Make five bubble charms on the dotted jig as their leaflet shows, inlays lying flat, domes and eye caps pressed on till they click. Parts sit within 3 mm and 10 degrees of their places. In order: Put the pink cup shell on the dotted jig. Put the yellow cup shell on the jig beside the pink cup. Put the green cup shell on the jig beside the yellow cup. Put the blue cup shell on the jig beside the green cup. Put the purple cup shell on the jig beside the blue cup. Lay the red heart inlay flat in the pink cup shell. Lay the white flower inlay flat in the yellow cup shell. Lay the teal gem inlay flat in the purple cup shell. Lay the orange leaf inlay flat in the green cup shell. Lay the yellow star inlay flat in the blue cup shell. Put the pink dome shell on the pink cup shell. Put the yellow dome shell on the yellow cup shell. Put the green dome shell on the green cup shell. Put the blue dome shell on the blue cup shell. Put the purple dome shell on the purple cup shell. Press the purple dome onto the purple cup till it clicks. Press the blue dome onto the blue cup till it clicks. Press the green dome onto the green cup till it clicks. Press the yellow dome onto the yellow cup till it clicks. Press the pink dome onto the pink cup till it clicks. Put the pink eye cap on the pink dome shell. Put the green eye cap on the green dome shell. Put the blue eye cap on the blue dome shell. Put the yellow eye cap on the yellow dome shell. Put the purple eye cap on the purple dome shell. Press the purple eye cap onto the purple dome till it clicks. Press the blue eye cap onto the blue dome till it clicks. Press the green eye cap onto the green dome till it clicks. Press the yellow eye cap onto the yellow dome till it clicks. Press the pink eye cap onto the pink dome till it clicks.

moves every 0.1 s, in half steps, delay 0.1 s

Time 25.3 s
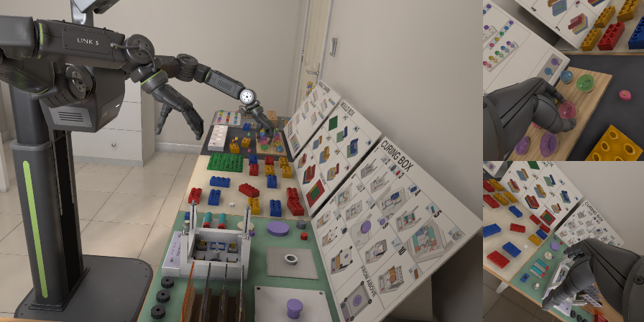C521 R466565462500600500600500498081t513490603i518589604m503590605r489590602l476588586e380515421 L533620625500600500409500541018t513482604i513440605m505463559r492466553l483467548e443552648

Lm500500497r500500498l500500498
hold
Lm500500497r500500498l500500498
hold
L498496500m500500498r500500498l500499498
L498484500
L496468501m500499498r500499498l500499498e497480505
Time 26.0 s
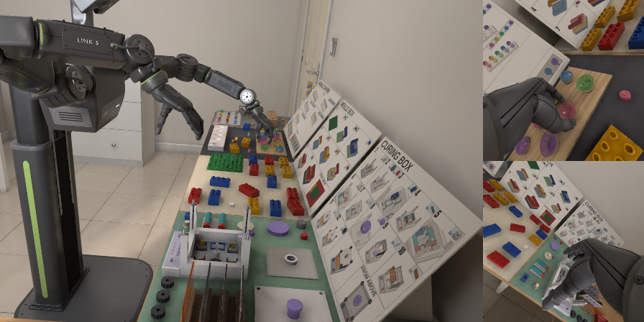C521 R466565462500600500600500498081t513490603i518589604m503590605r489590602l476588586e380515421 L533620625500600500409500541018t513482604i513440605m505463554r492466550l482466545e443552648

L489442508e488466514
L476422519e475456526
L453418541
L428428565r500499499l500499500
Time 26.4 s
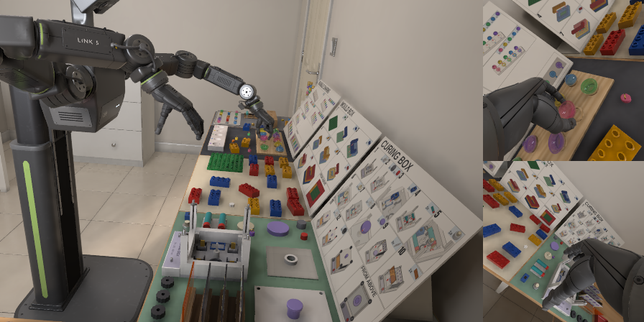C521 R467565462500600500600500498081t513490603i518589604m503590605r489590602l476588586e380515420 L532613626500600500409500541018t513482604i513440605m505462553r492466548l482466543e441548650

L409446586
L396464595
L391478602
L389488602
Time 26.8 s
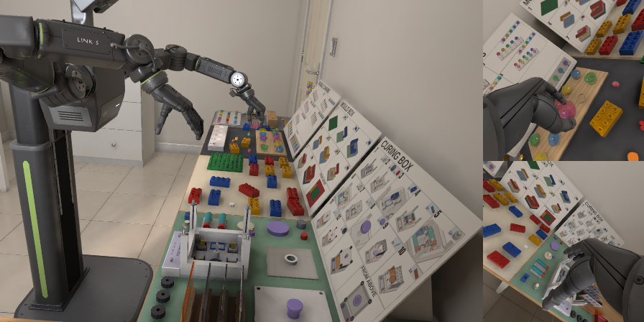C521 R466565462500600500600500498081t513490603i518589604m503590605r489590602l476588586e380514420 L521604637501600500409501541018t513482604i513440605m505462553r492465547l482465543e428544660

L387494603
L387500603
L387506603
L389510602
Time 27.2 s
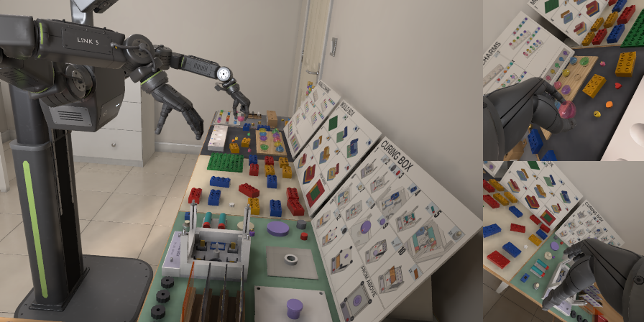C521 R466565462500600500600500498081t513490603i518589604m503590605r489590602l476588586e380514420 L504602652501600500409501541018t513482604i513440605m505462553r492465547l482465543e411546668

L398516593
L410522581
L434530560
L459534536
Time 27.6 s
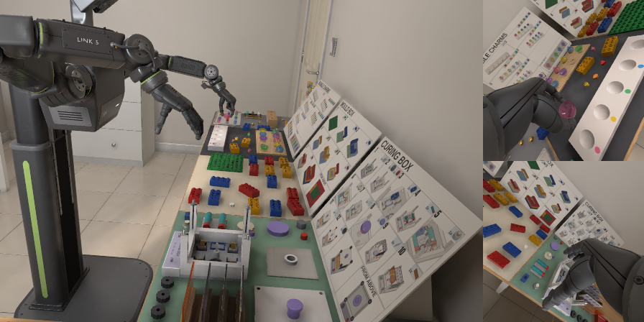C521 R466565463500600500600500498081t513490603i518589604m503590605r489590602l476588586e380514420 L487605668501600500409501541018t513482604i513440605m505462553r492465547l482465543e393549672

L478532519
L491526507
hold
hold
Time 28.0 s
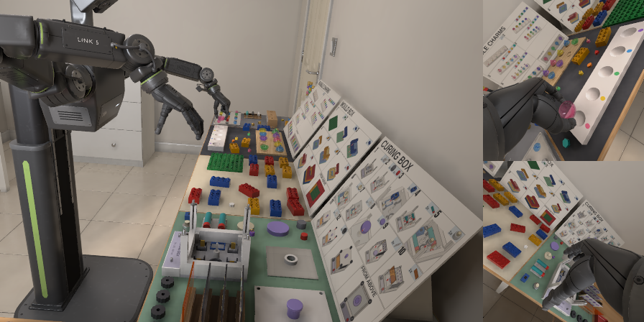C521 R466565462500600500600500498081t513490603i518589604m503590605r489590602l476588586e380514420 L484609672500600500409500541018t513482604i513440605m505462553r492465547l482465543e392550672

hold
hold
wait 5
L498510502
L499520506
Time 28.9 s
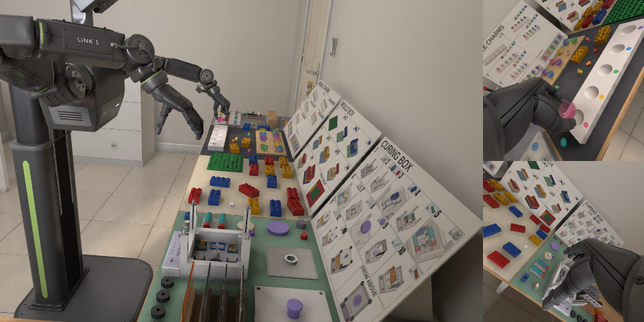C521 R466565462500600500600500498081t513490603i518589604m503590605r489590602l476588586e380514420 L484610672500600500409500541018t513482604i513440605m505462553r492465547l482465543e392550672

L499532506
L499534504
L498532502
L498526500
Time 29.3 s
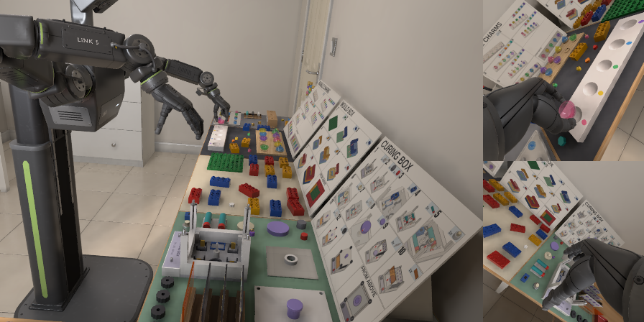C521 R466565462500600500600500498081t513490603i518589604m503590605r489590602l476588586e380514420 L484614673500600500409500541018t513482604i513440605m505462553r492465547l482465543e394550672

L498518500
L498512498
L498508498
hold
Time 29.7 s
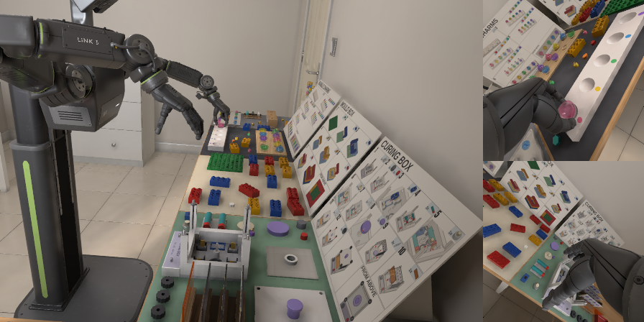C521 R466565462500600500600500498081t513490603i518589604m503590605r489590602l476588586e380514420 L484618673500600500409500541018t513482604i513440605m505462553r492465547l482465543e395550671

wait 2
Lt500496499i501505499
Lt501500500i500501500
Lt500501500i500499500
Lt500501500i500498500
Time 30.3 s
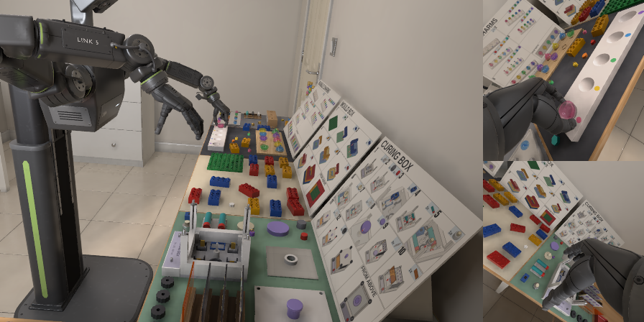C521 R466565462500600500600500498081t513490603i518589604m503590605r489590602l476588586e380514420 L484618673500600500409500541019t513483604i513440605m505462553r492465547l482465543e395550671

Lt500502500i500497500
Lt500503500i500497500
Lt500508500i500492500m500501504r500500502l500502502
Lt500509500i500491500m500500505r500501503l500501502
Lt500509500i500491500m500500505r500501506l501502504
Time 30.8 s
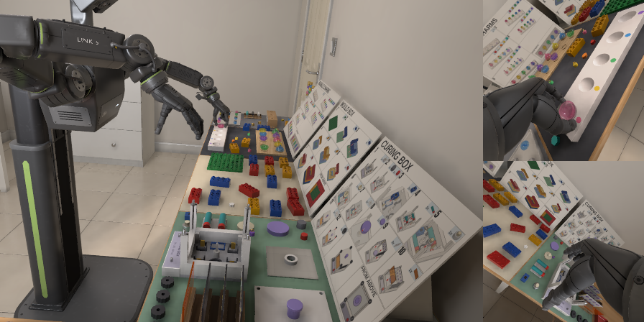C521 R466565462500600500600500498081t513490603i518589604m503590605r489590602l476588586e380514420 L484618673500600500409500541023t513485604i513436605m505463553r492465547l482465543e395550671

Lm500500505r500501505l500500503
Lt500501500m500501504l500500502
Lt500498500m500501504r500500502l500500501
L500492500i499498501r500500502l501501503
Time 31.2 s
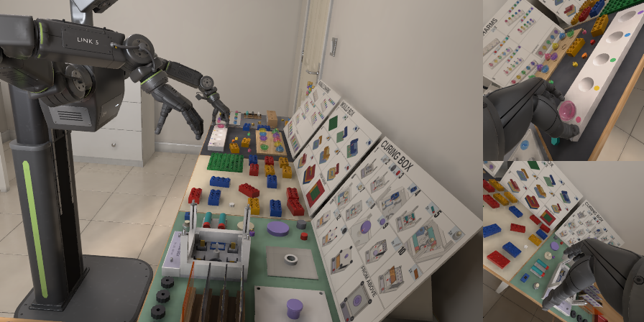C521 R466565462500600500600500498081t513490603i518589604m503590605r489590602l476588586e380514420 L484619673500600500409500541035t513494604i513429605m505463560r492466553l482466547e395550671

L500478500t500498501m500500501
L502458500500496500500t500499500
L508436499500488500500t500499500i500503500
L526426498500476500500
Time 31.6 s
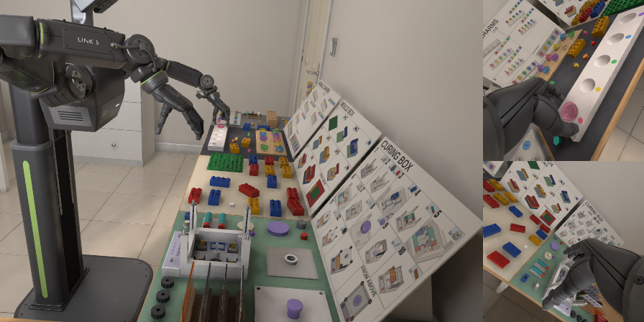C521 R466565463500600500600500498081t513490603i518589604m503590605r489590602l476588586e380514420 L484616673500600500409500541033t513491605i512427606m505464562r492466555l482467550e394550671

L556424496500464500500i501503499
L586436496500456500500
Re500502500 L610454495500450500500e587480486
L622470495500448498500e604474477
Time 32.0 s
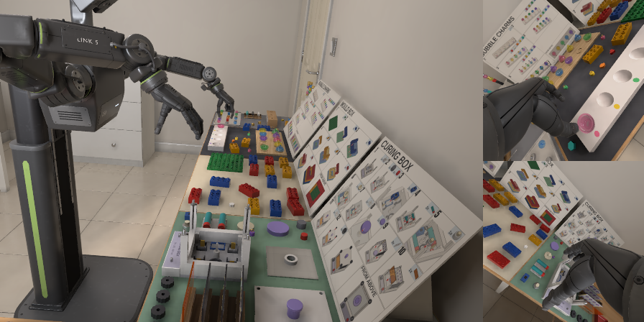C521 R466565462500600500600500498081t513490603i518589604m503590605r489590602l476588586e380514420 L490606673499600500404500527030t513490604i513431605m505464562r492466555l482467550e397549671

L626480494502446498500
L628488494502446498500
L628494494502446498500
L626498492502448498500
